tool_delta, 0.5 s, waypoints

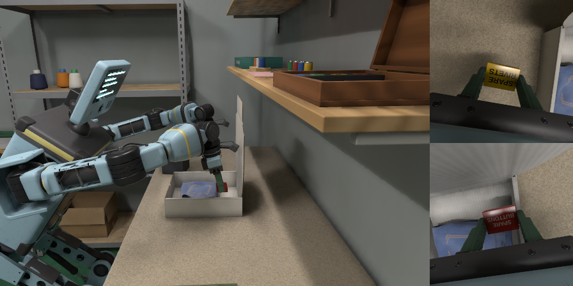R 16 452 1044, 24 97 1, 5 0 -100, 54. L -2 449 1392, 24 97 -5, -22 0 -98, 54. Base. Camera 561, 0 27 96, 100 1 0

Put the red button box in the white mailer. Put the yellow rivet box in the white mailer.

R525455528499501505495 L508529501503500487496 B500500500
